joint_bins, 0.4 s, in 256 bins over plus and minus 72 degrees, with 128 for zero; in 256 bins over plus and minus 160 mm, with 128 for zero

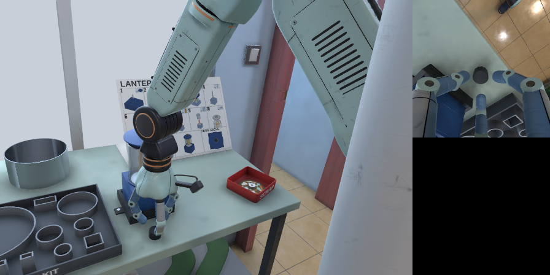R joints -25 31 118 -5 27 -83, 379 186 47, -1 0 -100, -38 92 0, 42, tips 0 -29 146, 25 14 146, -25 14 147. Torso joints 309. Camera -107 358 503, 79 -46 -41, -46 -88 10

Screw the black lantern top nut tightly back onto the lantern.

128 133 128 127 123 129 58 128 131 128 125 126 128 132 125 128 128
